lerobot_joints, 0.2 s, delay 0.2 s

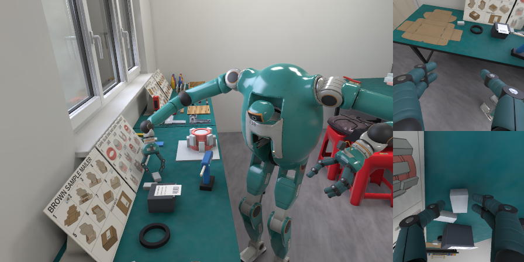R joints 37 65 -39 70 96 -63 -159, 485 -424 38, 17 36 -92, -92 40 -2, 50, tips 0 -34 145, 12 33 146, -12 33 147. L joints -21 75 27 124 95 -46 70, 393 372 268, 64 -45 -63, -57 -82 0, 83, tips 0 50 146, 12 -49 147, -12 -50 147. Torso joints 482. Base. Camera 1164 601 761, -65 -66 -39, -70 71 -4
{"right_j1.pos": 36.6, "right_j2.pos": 65.0, "right_j3.pos": -38.5, "right_j4.pos": 69.6, "right_j5.pos": 96.0, "right_j6.pos": -63.2, "right_j7.pos": -159.1, "right_grip.pos": 39, "right_thumb_x.pos": 0.0, "right_thumb_y.pos": -33.9, "right_thumb_z.pos": 145.4, "right_index_x.pos": 11.5, "right_index_y.pos": 32.9, "right_index_z.pos": 146.4, "right_middle_x.pos": -11.5, "right_middle_y.pos": 33.0, "right_middle_z.pos": 147.1, "left_j1.pos": -21.0, "left_j2.pos": 74.7, "left_j3.pos": 27.0, "left_j4.pos": 124.3, "left_j5.pos": 95.2, "left_j6.pos": -45.7, "left_j7.pos": 70.0, "left_grip.pos": 66, "left_thumb_x.pos": 0.0, "left_thumb_y.pos": 50.5, "left_thumb_z.pos": 145.9, "left_index_x.pos": 11.5, "left_index_y.pos": -49.1, "left_index_z.pos": 146.7, "left_middle_x.pos": -11.5, "left_middle_y.pos": -49.6, "left_middle_z.pos": 146.8, "t1.pos": 482.1, "forward.pos": 0.0, "left.pos": 0.0, "turn_left.pos": 0.0}

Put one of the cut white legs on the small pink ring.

{"right_j1.pos": 36.8, "right_j2.pos": 63.0, "right_j3.pos": -39.6, "right_j4.pos": 67.0, "right_j5.pos": 95.5, "right_j6.pos": -61.9, "right_j7.pos": -160.5, "right_grip.pos": 39, "right_thumb_x.pos": 0.0, "right_thumb_y.pos": -34.5, "right_thumb_z.pos": 145.5, "right_index_x.pos": 11.5, "right_index_y.pos": 32.6, "right_index_z.pos": 145.9, "right_middle_x.pos": -11.5, "right_middle_y.pos": 32.6, "right_middle_z.pos": 147.0, "left_j1.pos": -20.9, "left_j2.pos": 74.8, "left_j3.pos": 26.9, "left_j4.pos": 124.3, "left_j5.pos": 95.2, "left_j6.pos": -45.7, "left_j7.pos": 70.1, "left_grip.pos": 66, "left_thumb_x.pos": 0.0, "left_thumb_y.pos": 50.3, "left_thumb_z.pos": 145.9, "left_index_x.pos": 11.5, "left_index_y.pos": -49.3, "left_index_z.pos": 146.7, "left_middle_x.pos": -11.5, "left_middle_y.pos": -49.9, "left_middle_z.pos": 146.8, "t1.pos": 482.1, "forward.pos": -0.3, "left.pos": 0.1, "turn_left.pos": 0.0}
